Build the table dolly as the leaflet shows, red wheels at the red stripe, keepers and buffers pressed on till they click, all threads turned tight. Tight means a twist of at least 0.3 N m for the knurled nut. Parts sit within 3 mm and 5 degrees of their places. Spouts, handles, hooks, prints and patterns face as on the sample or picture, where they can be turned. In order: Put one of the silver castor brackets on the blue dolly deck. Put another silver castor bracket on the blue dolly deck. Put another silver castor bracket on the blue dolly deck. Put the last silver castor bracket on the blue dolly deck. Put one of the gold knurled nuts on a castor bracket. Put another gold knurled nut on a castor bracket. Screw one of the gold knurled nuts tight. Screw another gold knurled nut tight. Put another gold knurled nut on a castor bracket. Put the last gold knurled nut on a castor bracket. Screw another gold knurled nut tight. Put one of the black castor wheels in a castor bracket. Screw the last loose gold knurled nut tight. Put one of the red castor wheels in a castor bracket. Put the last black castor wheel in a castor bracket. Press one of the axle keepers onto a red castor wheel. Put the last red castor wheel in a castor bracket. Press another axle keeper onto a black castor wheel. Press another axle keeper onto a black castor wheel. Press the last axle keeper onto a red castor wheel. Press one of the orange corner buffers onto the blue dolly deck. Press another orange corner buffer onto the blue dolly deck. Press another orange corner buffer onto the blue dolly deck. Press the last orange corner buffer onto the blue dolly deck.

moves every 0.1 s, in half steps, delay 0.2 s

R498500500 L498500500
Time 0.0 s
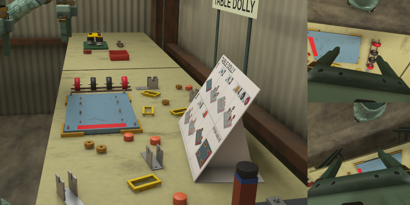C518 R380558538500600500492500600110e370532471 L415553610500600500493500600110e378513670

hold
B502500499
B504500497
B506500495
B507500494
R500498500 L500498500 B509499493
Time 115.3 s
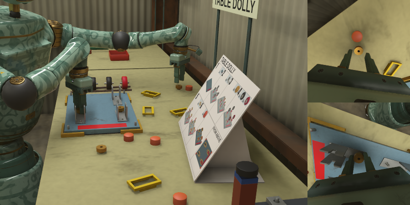C518 R435609558500600501435500576029e407571493 L530607658500600501448501415039e462566677

hold
R498498502500498500500
hold
R500500500500474500500
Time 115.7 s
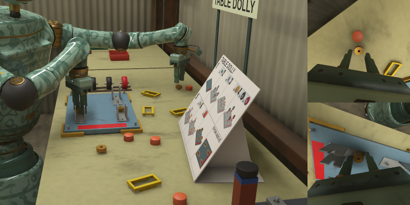C518 R435609559500600501435499576039e407572493 L530607658500600501448501415039e461566677

R500500500500430500500
R500498500500400498500
R500498500500392498500
R498498500500392500500
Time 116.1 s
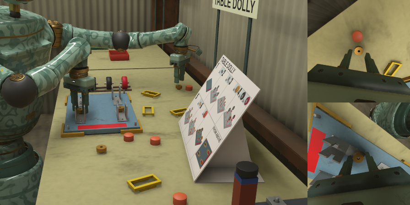C518 R436609559500600501408500539039e407567492 L530607658500600501448501415039e461566677

R498498500500392500500e499474496
R500498500500392500500
R500498500500392500500
R500498500500390500500
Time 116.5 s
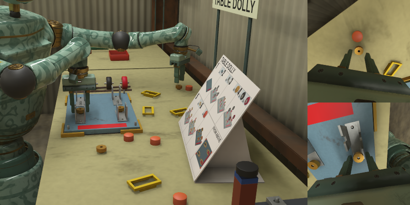C518 R436609559500600500414500449039e407561491 L530607658500600501448501415039e461566677

R498500500500392500500
R498500500502390500500
R498498500502390500500
R498498500500392500500
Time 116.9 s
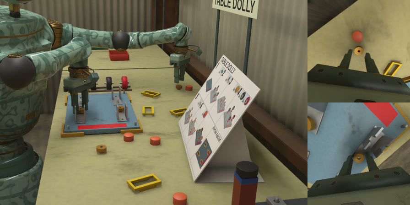C518 R436609559500600501471501404039e407554491 L530607658500600501448501415039e461566677

R498498502500392500500
R500498502500390500500
R500498500500392500500
R498498500502392500500
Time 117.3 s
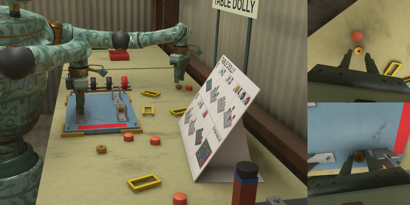C518 R436609559500600500560500420039e408547492 L530607658500600501448501415039e461566677

R498498500502390500500
R498498500500392500500
R498498500500392500500
R498498500502416500500
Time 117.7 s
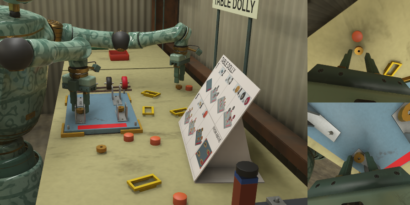C518 R436609559500600500598500481039e407542492 L530607658500600501448501415039e461566677

R498500498500460500500
hold
R500498500500500500500
hold
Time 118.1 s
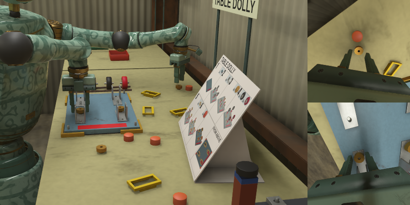C518 R435609559500600500598500519039e407540493 L530607658500600501448501415039e461566677

hold
R500500502500514498461
R500502502500534498500
R500502500502568500500
R500500500502598500500
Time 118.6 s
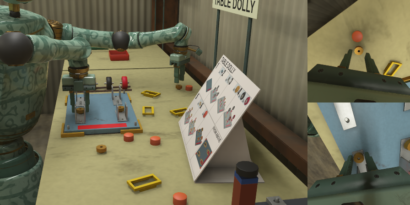C518 R436609559500600500600499507028e407541493 L530607658500600501448501415039e461566677

R498500500500612500500
R498500500500616500500
R498500500500614500500e501534494
R498500500500612500500
